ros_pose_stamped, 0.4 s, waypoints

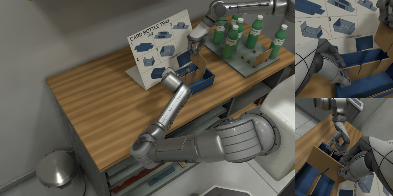R 663 -146 199, -1 0 -100, 5 100 0, 0, tips 17 42 134, 25 56 135, 7 55 135, -11 47 60. L 639 -30 84, -2 -62 -79, -100 3 0, 0, tips 18 -40 122, 19 -63 124, 7 -47 80, -11 -43 71. Base. Camera -117 688 1115, 54 -37 -75, -56 -83 1
right_pose: {position: {x: 0.6631, y: -0.1456, z: 0.1994}, orientation: {x: -0.023, y: -1.000, z: -0.001, w: 0.003}}
right_gripper: {position: 0.0000}
right_thumb: {thumb_x: 0.0171, thumb_y: 0.0418, thumb_z: 0.1338}
right_index: {index_x: 0.0252, index_y: 0.0562, index_z: 0.1353}
right_middle: {middle_x: 0.0069, middle_y: 0.0553, middle_z: 0.1351}
right_ring: {ring_x: -0.0107, ring_y: 0.0468, ring_z: 0.0602}
left_pose: {position: {x: 0.6386, y: -0.0302, z: 0.0840}, orientation: {x: 0.658, y: -0.680, z: 0.226, w: 0.234}}
left_gripper: {position: 0.0000}
left_thumb: {thumb_x: 0.0179, thumb_y: -0.0396, thumb_z: 0.1223}
left_index: {index_x: 0.0191, index_y: -0.0628, index_z: 0.1243}
left_middle: {middle_x: 0.0068, middle_y: -0.0470, middle_z: 0.0800}
left_ring: {ring_x: -0.0107, ring_y: -0.0435, ring_z: 0.0714}
base: {forward: 0.0000, left: 0.0000, turn_left: 0.000}

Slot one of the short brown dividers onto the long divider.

right_pose: {position: {x: 0.6626, y: -0.1450, z: 0.1883}, orientation: {x: -0.016, y: -1.000, z: -0.001, w: -0.001}}
right_thumb: {thumb_x: 0.0161, thumb_y: 0.0598, thumb_z: 0.1268}
right_index: {index_x: 0.0232, index_y: 0.0476, index_z: 0.1319}
right_middle: {middle_x: 0.0060, middle_y: 0.0472, middle_z: 0.1310}
right_ring: {ring_x: -0.0107, ring_y: 0.0462, ring_z: 0.0603}
left_pose: {position: {x: 0.6378, y: -0.0308, z: 0.0843}, orientation: {x: 0.658, y: -0.679, z: 0.225, w: 0.234}}
left_thumb: {thumb_x: 0.0179, thumb_y: -0.0392, thumb_z: 0.1225}
left_index: {index_x: 0.0191, index_y: -0.0626, index_z: 0.1238}
left_middle: {middle_x: 0.0066, middle_y: -0.0472, middle_z: 0.0799}
left_ring: {ring_x: -0.0106, ring_y: -0.0433, ring_z: 0.0707}
base: {forward: 0.0000, left: -0.0001, turn_left: 0.000}
